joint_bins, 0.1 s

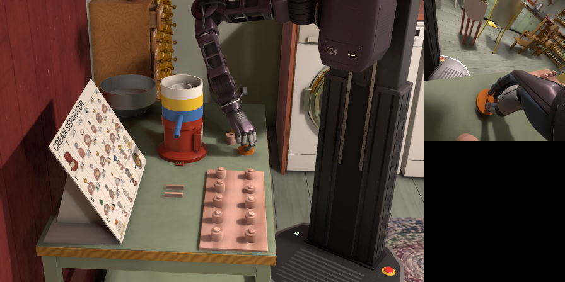R joints 68 76 -119 120 86 -26 -39, 270 -219 18, -14 -6 -99, 28 96 -10, 14, tips 13 26 104, 20 54 105, 5 53 105, -8 34 56, -18 33 50. Torso joints 666. Base. Camera 1696 697 892, -72 -53 -45, -60 80 2

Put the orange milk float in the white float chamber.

128 128 128 128 128 128 128 20 128 129 128 128 127 128 128 126 128 128 128 128 128 128 128 128 128 128 128
